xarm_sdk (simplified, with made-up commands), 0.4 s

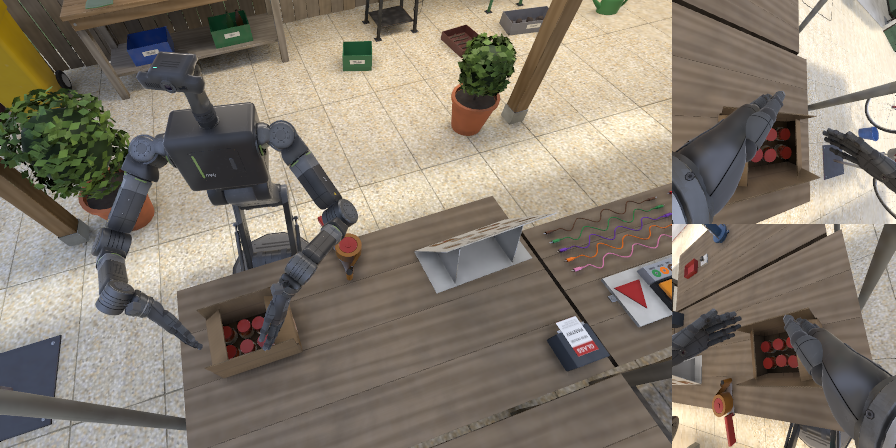R 526 -64 294, -40 81 -44, 78 4 -62, 30, tips 55 104 74, 27 143 97, 4 153 101, -18 145 97, -40 120 88. L 557 88 294, -10 -92 -38, -79 -16 60, 30, tips 56 -104 75, 27 -143 97, 4 -154 102, -18 -143 100, -40 -123 85. Base. Camera 905 351 1281, -54 1 -84, 10 99 -5
right.set_servo_cartesian([525.9, -64.0, 294.1, -125.4, -40.4, 50.9])
right.set_gripper_position(263)
right.move_thumb(55.3, 103.6, 74.0)
right.move_index(27.1, 143.2, 97.2)
right.move_middle(4.3, 153.4, 101.3)
right.move_ring(-18.0, 144.9, 97.0)
right.move_little(-39.6, 120.5, 88.3)
left.set_servo_cartesian([557.0, 88.2, 293.7, 122.8, -44.8, -30.8])
left.set_gripper_position(264)
left.move_thumb(55.7, -103.6, 74.7)
left.move_index(27.1, -143.3, 96.8)
left.move_middle(4.2, -153.5, 101.9)
left.move_ring(-17.7, -143.0, 100.1)
left.move_little(-40.3, -122.8, 85.2)
base.move(0.0, 0.0, 0.0)

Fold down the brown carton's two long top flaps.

right.set_servo_cartesian([479.1, -101.4, 273.3, -155.3, -40.0, 95.6])
right.move_thumb(54.9, 104.0, 74.1)
right.move_index(27.1, 143.3, 97.1)
right.move_middle(4.4, 153.5, 102.3)
right.move_ring(-18.0, 144.9, 97.1)
right.move_little(-40.2, 122.6, 85.3)
left.set_servo_cartesian([563.1, 74.6, 274.6, 155.7, -47.0, -83.2])
left.set_gripper_position(259)
left.move_thumb(55.6, -103.7, 74.7)
left.move_index(27.0, -143.2, 97.0)
left.move_middle(4.1, -153.6, 101.9)
left.move_ring(-18.0, -145.9, 96.2)
left.move_little(-40.3, -122.1, 86.1)
base.move(0.0, -0.1, 0.0)
